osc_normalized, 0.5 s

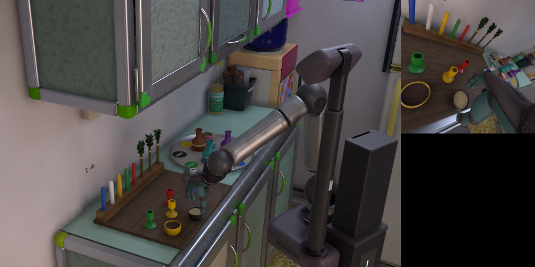R 275 369 70, 0 0 -100, 98 -17 0, 69, tips 15 5 125, 24 89 125, 7 89 125, -10 40 66, -21 39 60. Base. Camera -867 1236 976, 72 -55 -41, -60 -80 3

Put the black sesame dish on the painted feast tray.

[0.005, 0.002, -0.165, 0.000, 0.000, 0.000, -0.11, 0.000, 0.071, 0.000, 0.000, -0.077, 0.000, 0.000, -0.076, 0.000, 0.000, 0.000, 0.000, 0.000, 0.000, 0.000, 0.000, 0.000, 0.000]
